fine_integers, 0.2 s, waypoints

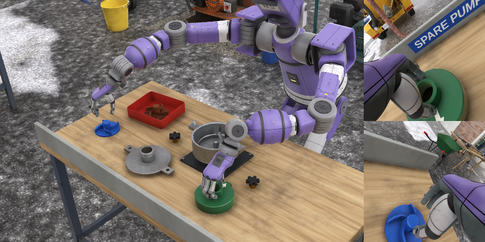R 662 -503 89, 0 0 -100, 76 -65 0, 46, tips 15 16 124, 21 77 126, 4 77 126, -13 78 122. L 697 143 53, 0 0 -100, -100 0 0, 48, tips 15 -15 124, 22 -79 125, 4 -78 126, -13 -71 121. Base. Camera 1634 1051 1200, -56 -62 -55, -70 71 -8
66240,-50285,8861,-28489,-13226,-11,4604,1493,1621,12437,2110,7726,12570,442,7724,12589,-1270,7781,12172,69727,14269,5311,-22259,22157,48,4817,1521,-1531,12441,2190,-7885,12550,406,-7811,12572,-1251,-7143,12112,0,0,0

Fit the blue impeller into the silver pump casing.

66270,-50392,8948,-28545,-13247,-26,4598,1504,1599,12438,2107,7740,12571,438,7729,12586,-1267,7797,12175,69684,14260,5509,-22259,22160,41,3338,1697,-4830,11544,2012,-5840,12127,465,-6542,12245,-1254,-7185,12115,-7,14,4
